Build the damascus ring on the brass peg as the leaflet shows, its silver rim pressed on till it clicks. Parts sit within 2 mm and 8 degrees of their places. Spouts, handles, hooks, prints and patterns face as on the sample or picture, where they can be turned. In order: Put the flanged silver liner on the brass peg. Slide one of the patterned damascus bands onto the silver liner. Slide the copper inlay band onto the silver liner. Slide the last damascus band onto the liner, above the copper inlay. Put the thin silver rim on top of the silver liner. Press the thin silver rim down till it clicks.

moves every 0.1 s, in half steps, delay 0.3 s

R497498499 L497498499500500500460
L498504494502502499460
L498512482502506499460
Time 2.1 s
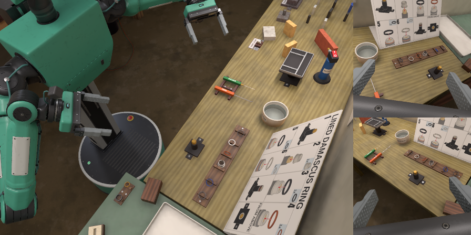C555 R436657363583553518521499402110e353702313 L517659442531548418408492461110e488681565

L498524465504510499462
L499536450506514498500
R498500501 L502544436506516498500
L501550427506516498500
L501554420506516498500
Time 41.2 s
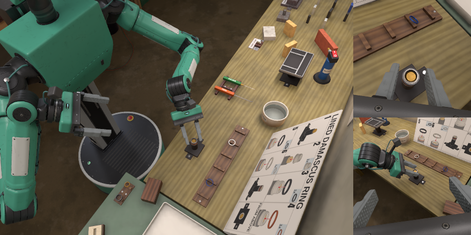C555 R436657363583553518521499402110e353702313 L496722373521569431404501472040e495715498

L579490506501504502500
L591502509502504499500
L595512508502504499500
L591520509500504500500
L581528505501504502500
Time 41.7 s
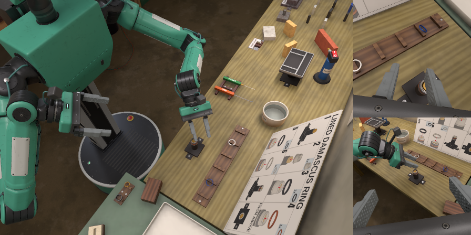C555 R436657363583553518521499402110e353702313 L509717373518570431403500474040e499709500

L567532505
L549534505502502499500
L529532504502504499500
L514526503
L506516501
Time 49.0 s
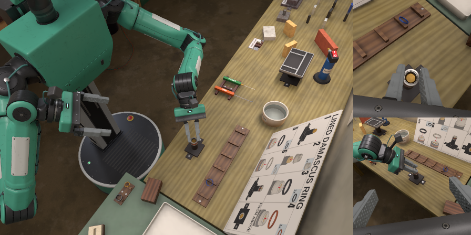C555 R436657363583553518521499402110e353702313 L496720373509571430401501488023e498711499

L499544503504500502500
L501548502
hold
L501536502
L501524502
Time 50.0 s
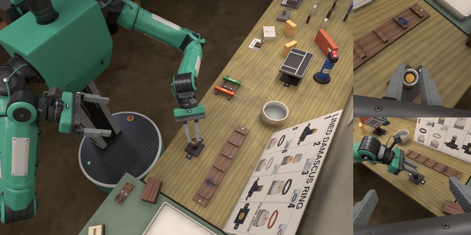C555 R436657363583553518521499402110e353702313 L496720373509570429401501489023e498712499

hold
L501498502
L501494502
L501496502
L499500503
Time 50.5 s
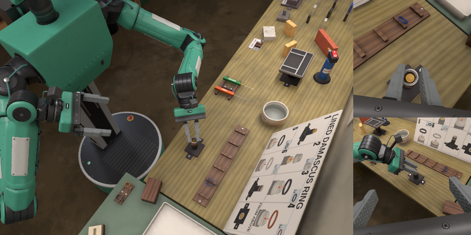C555 R436657363583553518521499402110e353702313 L496720373508571430401500489023e498711499

L499504503
L499504503
L499506503
hold
hold
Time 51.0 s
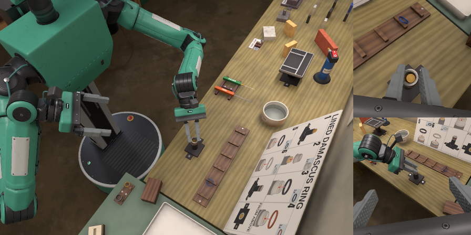C555 R436657363583553518521499402110e353702313 L496720373508571430401500489023e498711499

hold
L498502501
L497500502503500501503
L496498501
L497496502500500500500
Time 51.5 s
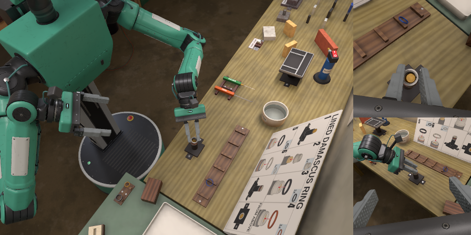C555 R436657363583553518521499402110e353702313 L496720373508571430401500489023e498711499

L499494503
L501492502
L501494502
hold
L499500503500500500494
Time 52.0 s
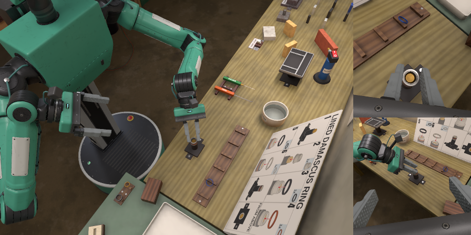C555 R436657363583553518521499402110e353702313 L496719373508571430401500488026e498711498

hold
hold
hold
L498502501
L498506501
L498506501
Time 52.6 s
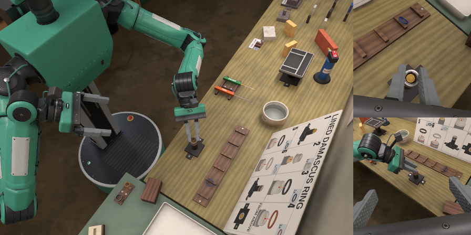C555 R436657363583553518521499402110e353702313 L496719373508571430401500489020e498711499

L499504503
hold
hold
L499516503
L499528503
L499538503
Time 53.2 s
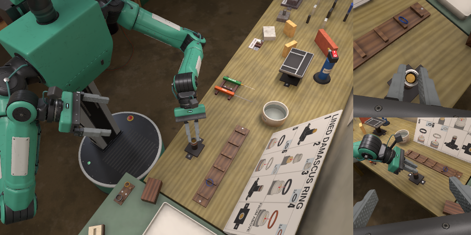C555 R436657363583553518521499402110e353702313 L496720373508571430401500489020e498711499

L501546502
L503550501
hold
L502538503
L502526503
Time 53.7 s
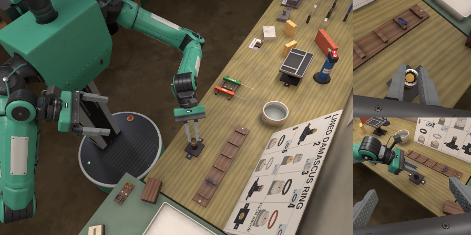C555 R436657363583553518521499402110e353702313 L496720373509568428401501489020e497712500

L501516502
L501506502
L499504503
hold
hold
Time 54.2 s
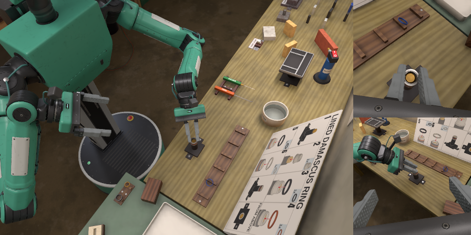C555 R436658363583553518521499402110e353702313 L496720373508570429401500489020e498712499

hold
L499492503
L498478504
L497462514
L494454531500500500540
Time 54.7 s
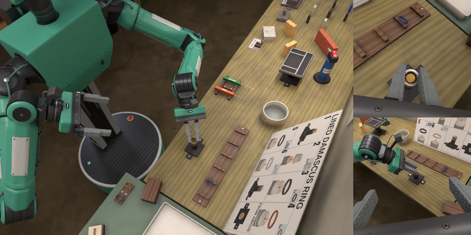C555 R436657363583553518521499402110e353702313 L496720373508571430401500489020e498711499

L493454553500500500540
L491460569500500500540
L492468571500500500532
L494472562
L493478551
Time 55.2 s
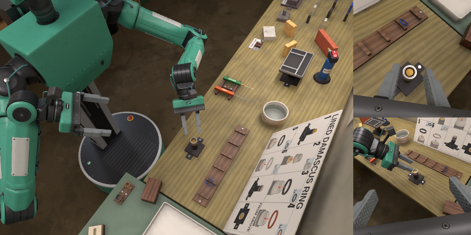C555 R436657363583553518522499402110e353702313 L495710381508571430401500488059e501707506

L494482538
L495486525
L497490514
L497494507
hold
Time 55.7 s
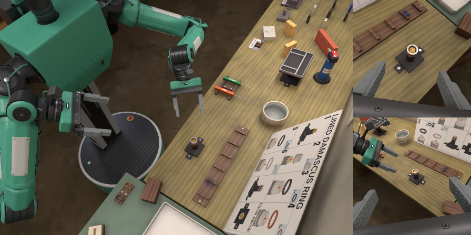C555 R436657363583553518521499402110e353702313 L494704394508571430401500488080e501704516

hold
hold
hold
hold
hold
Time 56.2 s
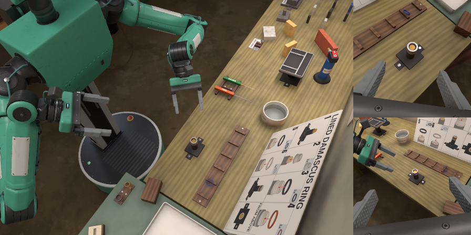C555 R436657363583553518521499402110e353702313 L493703395508571430401500488080e501703517

hold
hold
hold
hold
hold
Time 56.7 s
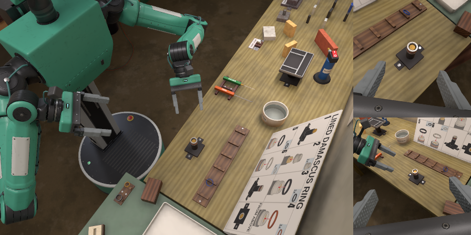C555 R436657363583553518521499402110e353702313 L493703395508571430401500488080e501703517

done
